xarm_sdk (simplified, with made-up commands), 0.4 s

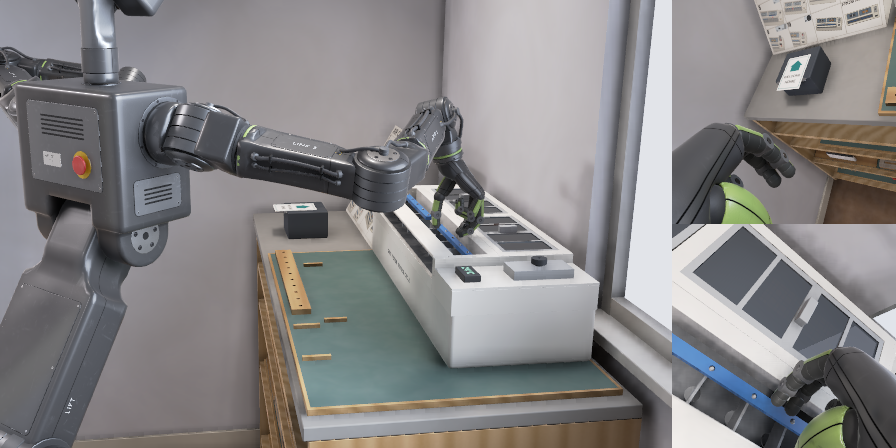R 472 -469 205, -22 22 -95, 66 -68 -31, 37, tips 15 21 125, 24 73 126, 7 73 125, -10 40 66, -21 39 59. L 410 249 249, 1 1 -100, -100 1 -1, 47, tips 15 -16 125, 24 -78 126, 6 -78 126, -10 -40 66, -21 -39 59. Base. Camera -948 -1238 639, 78 57 -26, 59 -80 1
right.set_servo_cartesian([471.8, -469.3, 204.9, -162.1, 0.2, 44.3])
right.set_gripper_position(326)
right.move_thumb(15.0, 21.2, 124.7)
right.move_index(23.7, 73.2, 125.9)
right.move_middle(6.8, 72.9, 125.3)
right.move_ring(-9.8, 40.3, 65.9)
right.move_little(-21.1, 39.1, 59.3)
left.set_servo_cartesian([409.6, 249.4, 249.1, -179.6, 0.3, -90.5])
left.set_gripper_position(419)
left.move_thumb(15.4, -15.8, 124.6)
left.move_index(24.0, -78.1, 125.5)
left.move_middle(6.1, -78.3, 125.6)
left.move_ring(-10.2, -40.4, 65.8)
left.move_little(-21.0, -38.9, 59.5)
base.move(0.0, 0.0, 0.0)

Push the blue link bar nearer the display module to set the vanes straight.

right.set_servo_cartesian([470.2, -465.4, 193.3, -162.0, 0.3, 44.8])
right.move_thumb(15.1, 21.3, 124.8)
right.move_index(23.8, 72.8, 125.2)
right.move_middle(6.8, 72.8, 125.3)
right.move_ring(-10.2, 40.3, 65.4)
right.move_little(-21.6, 39.0, 59.3)
left.set_servo_cartesian([409.7, 249.2, 249.1, -179.6, 0.2, -90.5])
left.set_gripper_position(418)
left.move_thumb(15.3, -15.4, 124.5)
left.move_index(24.0, -78.6, 125.5)
left.move_middle(6.0, -79.0, 125.7)
left.move_ring(-10.3, -40.5, 65.7)
left.move_little(-20.6, -38.9, 59.4)
